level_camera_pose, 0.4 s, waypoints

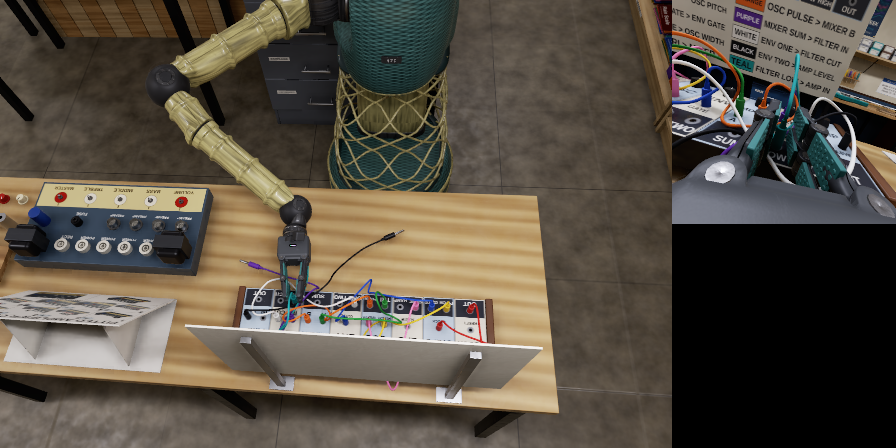R -195 1236 459, 0 2 -100, -100 0 0, 20. Base. Camera 2160, -6 88 46, 100 7 0
R451809365500502400400500500020 B500500500

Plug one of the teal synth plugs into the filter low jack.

R451807376501502400400500499020
